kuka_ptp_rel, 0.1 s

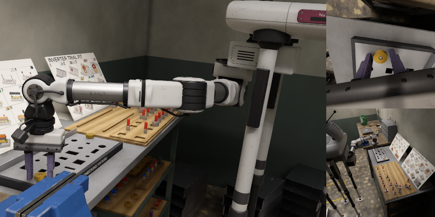R joints -93 96 95 63 82 88 90, 551 572 903, 0 0 -100, 86 51 0, 38. Torso joints 618. Camera -30 1107 1294, 42 -87 -25, -89 -45 9

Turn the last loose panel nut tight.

PTP_REL {A1 -0.37, A2 0.18, A3 0.25, A4 0.51, A5 -0.34, A6 -0.68, A7 -11.46}
